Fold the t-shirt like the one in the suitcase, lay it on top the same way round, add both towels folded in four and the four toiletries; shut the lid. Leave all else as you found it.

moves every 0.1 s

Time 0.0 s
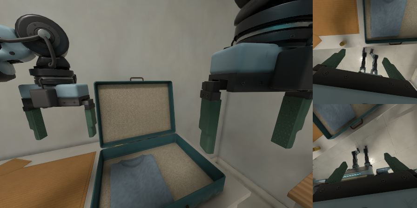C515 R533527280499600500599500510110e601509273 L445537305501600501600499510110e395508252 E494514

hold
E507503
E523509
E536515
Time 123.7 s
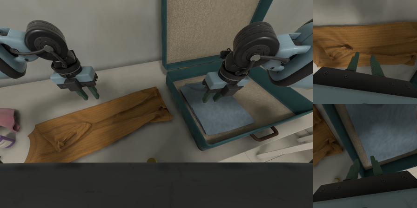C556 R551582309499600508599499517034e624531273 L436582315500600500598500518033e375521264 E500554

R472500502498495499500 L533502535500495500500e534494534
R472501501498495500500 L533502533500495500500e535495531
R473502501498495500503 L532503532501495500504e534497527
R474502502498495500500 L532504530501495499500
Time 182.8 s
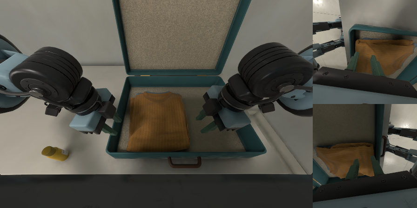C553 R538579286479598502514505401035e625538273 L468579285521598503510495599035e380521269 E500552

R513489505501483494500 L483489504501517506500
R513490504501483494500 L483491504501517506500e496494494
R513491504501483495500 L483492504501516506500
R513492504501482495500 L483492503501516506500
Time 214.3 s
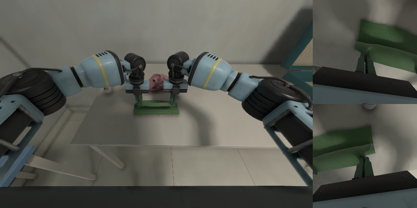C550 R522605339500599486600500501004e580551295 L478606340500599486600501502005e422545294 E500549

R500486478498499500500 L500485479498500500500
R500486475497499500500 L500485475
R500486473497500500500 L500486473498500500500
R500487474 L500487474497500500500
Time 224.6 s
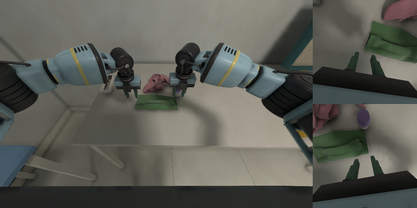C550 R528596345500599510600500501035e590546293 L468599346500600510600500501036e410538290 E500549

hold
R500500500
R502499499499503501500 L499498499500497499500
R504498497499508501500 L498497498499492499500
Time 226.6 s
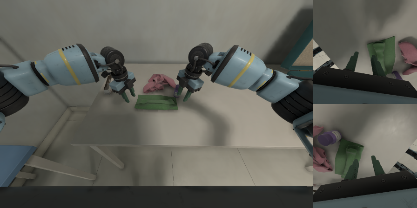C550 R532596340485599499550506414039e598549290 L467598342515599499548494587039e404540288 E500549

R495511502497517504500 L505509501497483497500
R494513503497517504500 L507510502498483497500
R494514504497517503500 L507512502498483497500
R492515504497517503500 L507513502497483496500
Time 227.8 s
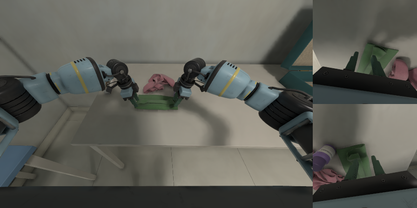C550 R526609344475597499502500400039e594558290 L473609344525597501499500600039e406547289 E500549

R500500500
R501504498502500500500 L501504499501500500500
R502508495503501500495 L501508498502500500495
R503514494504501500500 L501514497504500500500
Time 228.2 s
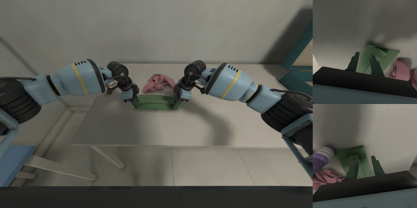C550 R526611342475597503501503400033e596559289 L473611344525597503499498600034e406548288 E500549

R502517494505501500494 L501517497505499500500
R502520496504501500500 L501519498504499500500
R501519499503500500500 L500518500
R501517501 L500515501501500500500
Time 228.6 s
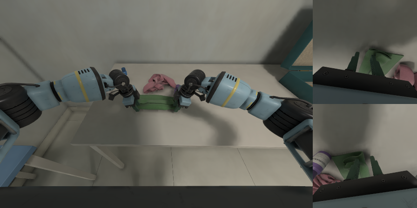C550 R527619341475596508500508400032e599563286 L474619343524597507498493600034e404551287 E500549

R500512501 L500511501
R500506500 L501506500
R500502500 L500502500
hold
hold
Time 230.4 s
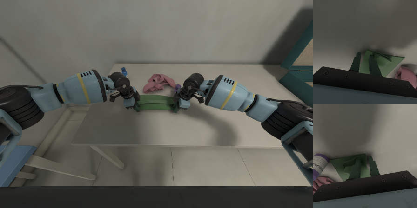C550 R527623342475596509500509400018e599565286 L474621344525597508498492600019e405553288 E500549

hold
R500503501500500499496 L500503501499500500495
hold
R500502501499500500497 L500502501
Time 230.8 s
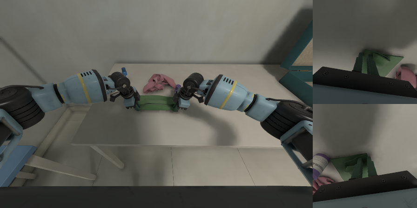C550 R527622342475596509500509400012e598564287 L474621344525597508498492600014e405553288 E500549

hold
R500503500500500500497 L500503501500500500496
R500502501
R500503501500500500497 L499502501500500500497
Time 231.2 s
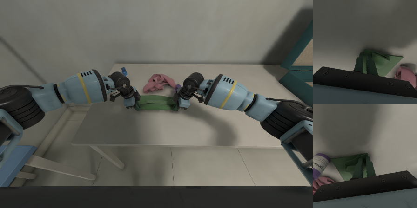C550 R527622342475596509500509400006e598564287 L474621344525597508498492600008e405553288 E500549

hold
R500503501 L499503502
hold
L500502502
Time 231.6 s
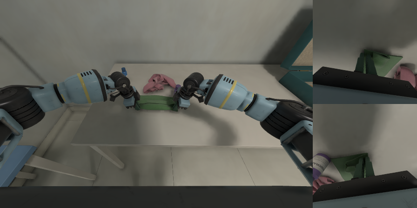C550 R527622343475596509500509400006e598564287 L474621345525596508498492600008e405553288 E500549

R500502501
L500503501
R500503501499500500490
hold
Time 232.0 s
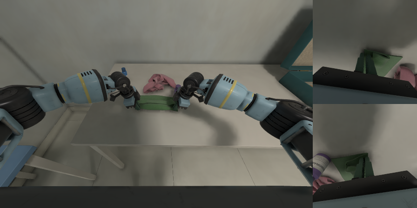C550 R527622343475596508500508400004e598564287 L474621345525597508498492600008e406553288 E500549

R500503501
hold
hold
R500503500
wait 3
R500502500
L500502500
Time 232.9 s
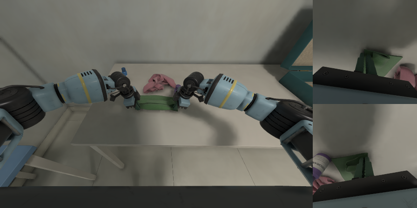C550 R527622343475596508500508400004e598564287 L474621345525597508498492600008e406553288 E500549

R500503501
hold
hold
R500503500
L500503501
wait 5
L499502500
hold
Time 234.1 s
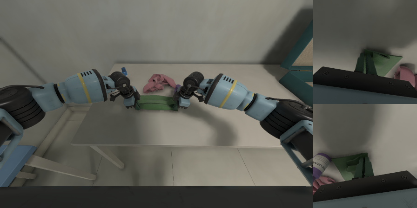C550 R527622343475596508500508400004e598564287 L474621345525597508498492600008e406553288 E500549

L500503500
hold
hold
L500502501499500500495
hold
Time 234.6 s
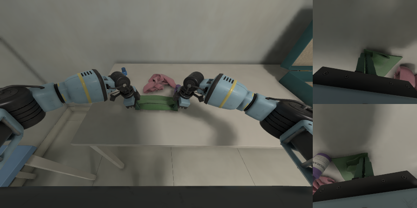C550 R527622343475596508500508400004e598564287 L474621345525597508498492600005e406553288 E500549

L500503500
hold
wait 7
L500496500500500500500
L500492499501500501510
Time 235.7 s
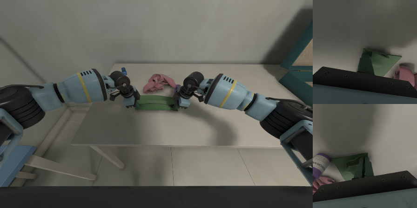C550 R527622343475596508500508400004e598564287 L474620345525597509498492600000e406553288 E500549

R500502500 L500488498502499501500
L500486497504499501528
L501487496505499502500
L502491494506499503518
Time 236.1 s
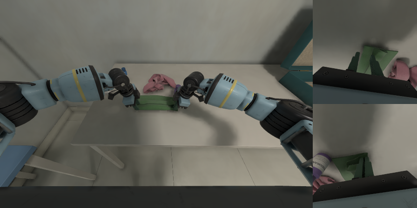C550 R527622343475596508500508400004e598564287 L474615343522596515497486599038e403550287 E500549

L503494494505499503500
L502498495504500502500
L501500498
hold
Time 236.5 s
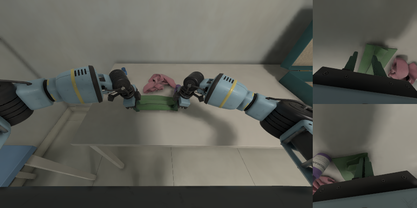C550 R527622343475596508500508400004e598564287 L475614342519596520497480598042e402548287 E500549

hold
hold
L500502501501499501500
L500505502502499502496
L500509502503500503500
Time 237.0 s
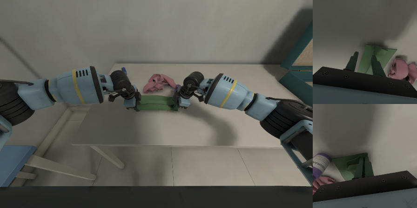C550 R527622343475596508500508400004e598564287 L475615342517596522497478598038e403548287 E500549

L500511503504500503500
L499512502503499502500
L499512501
L500510501
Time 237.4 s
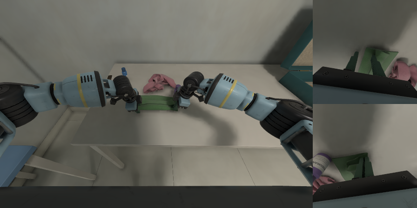C550 R527622343475596508500508400004e598564287 L474620343515596525496475597038e404550287 E500549

L500507502
L500504501
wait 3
L500503500
hold
L500504500
hold
hold
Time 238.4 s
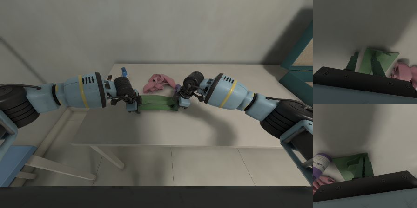C550 R527622343475596508500508400004e598564287 L474621343515596525496475597038e404551288 E500549

L500504500500500500496
hold
L500504501
hold
L500503501500500500495
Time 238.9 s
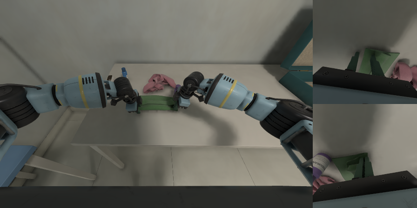C550 R527622343475596508500508400004e598564287 L474621343515596525496475597034e404551288 E500549

hold
L500503501
hold
L500504501500500500495
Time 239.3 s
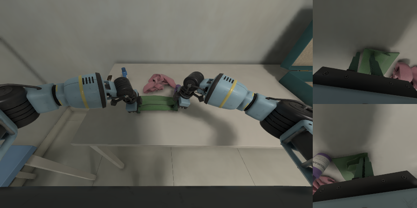C550 R527622343475596508500508400004e598564287 L474621343515596525497476597024e404551288 E500549

L500504500
hold
hold
L500504500500500500495
hold
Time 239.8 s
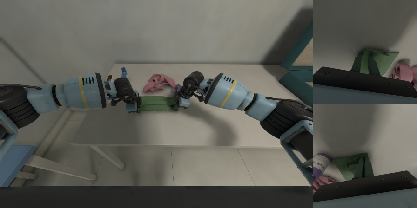C550 R527622343475596508500508400004e598564287 L474622342514596525497475597019e404551288 E500549

L500503500
hold
L500504500500500500495
hold
L500504499
hold
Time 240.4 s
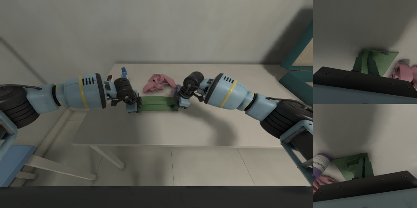C550 R527622343475596508500508400004e598564287 L474622342514596525497475597016e404551287 E500549

L500504499499500500494
hold
hold
hold
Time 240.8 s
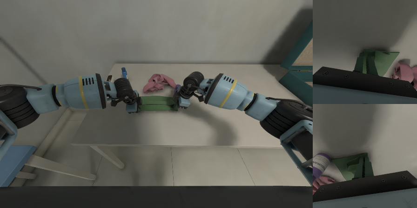C550 R527622343475596508500508400004e598564287 L474622342514596525497475597011e404551287 E500549

L500504500500500500497
L500504499
hold
hold
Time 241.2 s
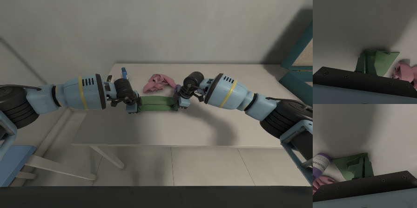C550 R527622343475596508500508400004e598564287 L475622342514596526497475597006e404551287 E500549

hold
L500504500
hold
hold
L500505499
hold
L500504499
hold
hold
hold
hold
hold
hold
L500505500
hold
hold
L500504500
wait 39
R500497500 L499498500499500499500
R499490500501500499500 L499490500498500499500
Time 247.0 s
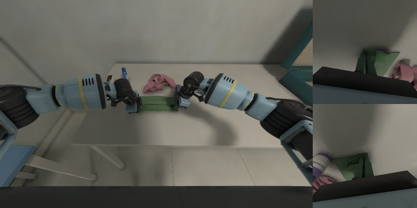C550 R527621343475596508500508400003e598564287 L475622342514596525497475597006e403551287 E500549

R499480500 L500480501497501498495
R500472499501500500500 L500471501497501497500
R500468499 L500468500497500497500
R500476499 L500475499497500498500
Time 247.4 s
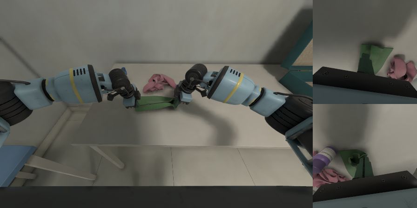C550 R527610342475596510500510400002e599559287 L474611342519596521496479598000e401547287 E500549

R500488500 L500488500
R500498500
hold
R500500500 L500500500
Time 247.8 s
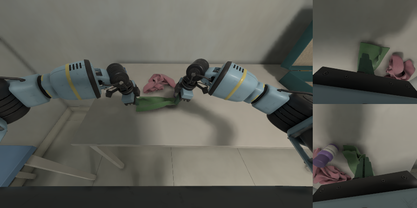C550 R527607342475596509500510400002e599558288 L474608341519596519496481598000e401546286 E500549

R500503499
R500507497501500500500
R499512495502500500500
R499517493503500500500
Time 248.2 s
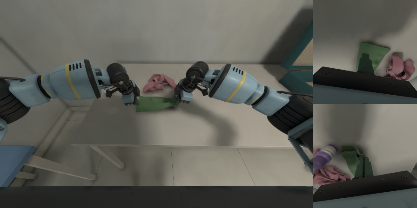C550 R526610341475596511500511401002e600559287 L474607342519596520496481598000e401545287 E500549

R499521493505501500500
R500521494508501500500
R501519495508501500500
R501514496506501500500
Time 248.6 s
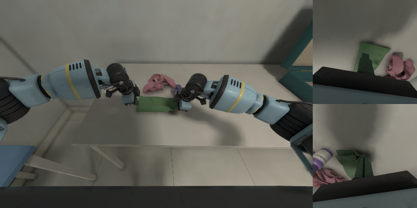C550 R526618338475595520499521402002e604564284 L474608342519596520496481598000e401546287 E500549

R500509498504501500500
R500504499502500500500
hold
hold
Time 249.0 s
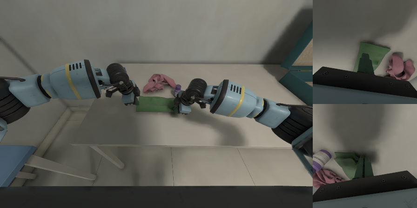C550 R526621338475594524498524403002e605565283 L474608342519596520496481598000e401546287 E500549

hold
hold
hold
hold
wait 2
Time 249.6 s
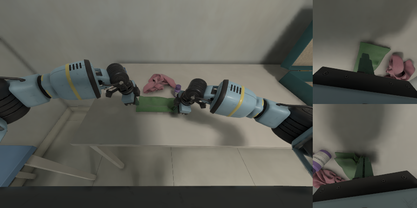C550 R526621338475594524498524403002e605565283 L474608342519596520496481598000e401546287 E500549

R500500500500500500528
hold
hold
hold
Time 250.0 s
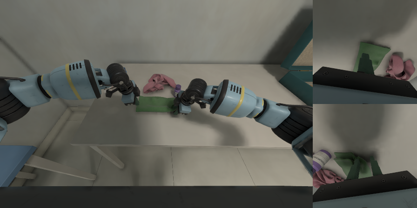C550 R526621338475594524498524403030e605565283 L474608342519596520496481598000e401546287 E500549

hold
hold
R500497499 L497497498500504501510
R500493498499500499500 L494493496499508503521
R500488497499500498500 L490489495498512505500
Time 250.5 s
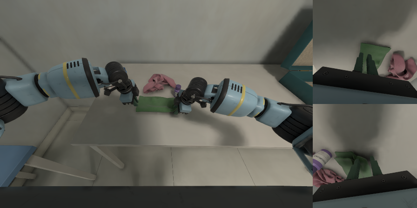C550 R527619337476594523498524403030e605564283 L473606341518597518502481598012e401545286 E500549

R500485496498500498500 L487487494498515507524
R501484496498500498500 L485486492498517507500
R501485497498499497500 L485486491498518507505
R500486497498495497500 L485486492498516506500
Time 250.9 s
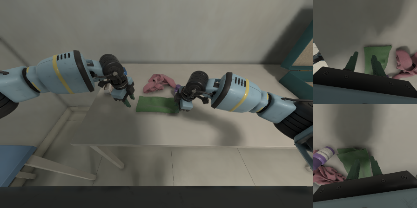C550 R527612336479596521501521402030e605561284 L467600337511599511531486594040e399540285 E500549

R500487498498490496504 L485486492499515504500
R501488497499486496500 L485487491499514503500
R500488497500483495503 L485487491499513502500
R500488497500482495500 L485486492499513502500
